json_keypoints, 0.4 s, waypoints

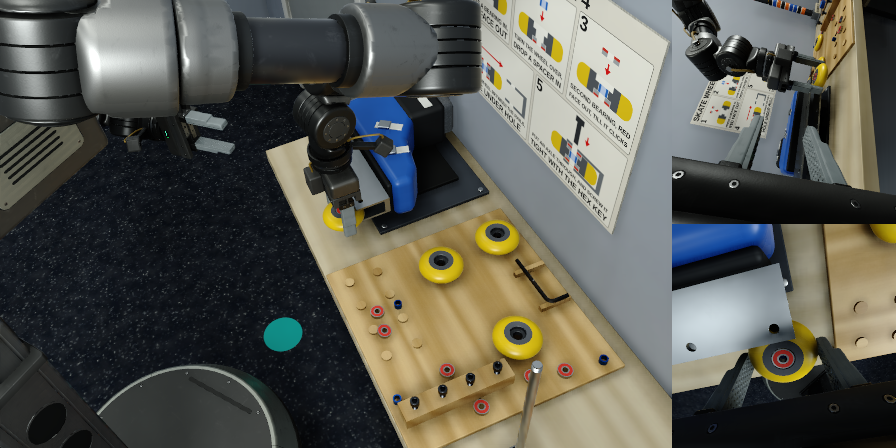R 397 -283 803, 0 0 -100, -61 -79 0, 71. L 410 -40 882, 13 -99 0, 0 0 -100, 46. Camera -185 -747 1605, 52 43 -74, 51 -85 -13
{"right": {"points": [397.7, -283.4, 923.4, 425.1, -247.5, 803.3, 369.2, -319.4, 803.6]}, "left": {"points": [394.7, 79.0, 882.1, 410.0, -40.0, 849.2, 410.2, -40.0, 915.0]}}

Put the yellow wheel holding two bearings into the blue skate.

{"right": {"points": [407.6, -291.3, 923.6, 432.2, -259.3, 803.5, 382.3, -323.4, 803.7]}, "left": {"points": [394.5, 79.2, 882.1, 409.7, -39.8, 849.2, 410.0, -39.7, 915.1]}}
